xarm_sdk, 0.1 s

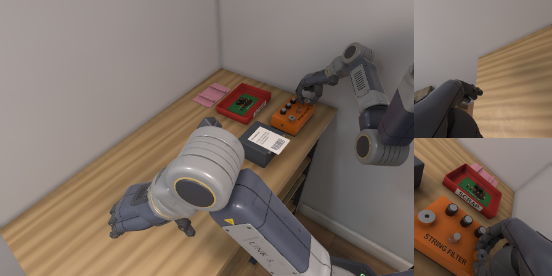R 280 -518 69, 0 0 -100, 92 -39 0, 17, tips 15 31 124, 24 62 125, 6 64 125, -10 41 65, -21 39 58. L 554 154 276, 0 0 -100, -100 0 0, 96, tips 15 12 123, 21 -106 124, 4 -106 125, -13 -107 122, -28 -104 102. Base. Camera 377 324 697, 25 -66 -71, -96 -27 -9
right.set_servo_cartesian([279.5, -517.7, 69.3, -179.8, 0.1, 67.2])
right.set_gripper_position(152)
right.move_thumb(15.0, 31.2, 123.5)
right.move_index(23.8, 62.4, 125.1)
right.move_middle(6.2, 64.2, 125.2)
right.move_ring(-9.6, 40.5, 64.8)
right.move_little(-21.2, 39.1, 58.2)
left.set_servo_cartesian([553.7, 153.8, 276.4, 179.9, 0.1, -90.0])
left.set_gripper_position(850)
left.move_thumb(15.0, 12.0, 123.1)
left.move_index(21.1, -105.7, 124.2)
left.move_middle(4.0, -106.2, 125.3)
left.move_ring(-12.6, -106.9, 121.5)
left.move_little(-28.2, -104.4, 102.2)
base.move(0.0, 0.0, 0.0)

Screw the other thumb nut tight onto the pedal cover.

right.set_servo_cartesian([278.3, -517.5, 68.7, -179.8, 0.2, 47.2])
right.set_gripper_position(11)
right.move_thumb(17.1, 46.9, 118.0)
right.move_index(22.6, 53.9, 122.5)
right.move_middle(6.1, 55.5, 121.6)
right.move_ring(-9.6, 40.5, 61.8)
right.move_little(-20.2, 39.1, 55.2)
left.set_servo_cartesian([553.1, 154.1, 276.6, 179.9, 0.0, -90.0])
base.move(-0.1, 0.0, 0.0)
